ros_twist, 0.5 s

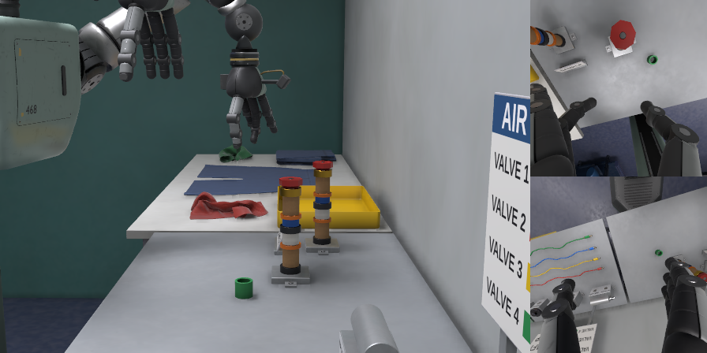R 433 -219 437, 0 0 -100, 0 100 0, 126, tips 0 -75 145, 23 74 147, 0 74 147, -23 74 147. L 492 160 293, 1 0 -100, -19 -98 0, 64, tips 0 42 145, 23 -100 131, 0 -40 147, -23 -100 132. Base. Camera 800 -1115 445, -20 96 -18, 98 21 0

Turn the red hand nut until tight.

finished: true
